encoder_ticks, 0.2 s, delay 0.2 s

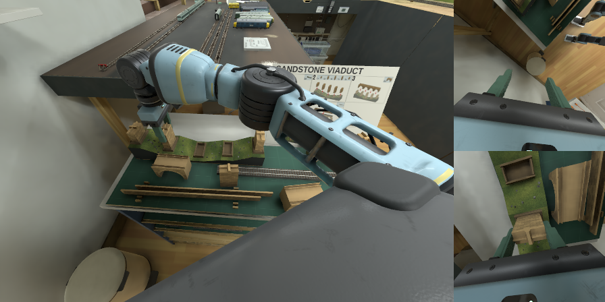R joints 119 -1 -89 46 90 -91 -13, 630 -9 111, 0 0 -100, -87 50 0, 56. L joints -37 147 87 67 -75 108 -55, 589 267 322, 1 1 -100, -100 1 -1, 70. Torso joints 393. Base. Head -26 50. Camera 189 -33 472, 58 -28 -77, -43 -90 0
3403,2033,1032,2570,3075,1011,1900,56,1626,3719,3038,2808,1189,3277,1418,70,393,0,0,2048,1757,2617

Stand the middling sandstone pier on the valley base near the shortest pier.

3402,2034,1032,2571,3074,1013,1900,70,1626,3719,3038,2808,1189,3277,1418,70,393,0,0,2048,1758,2617
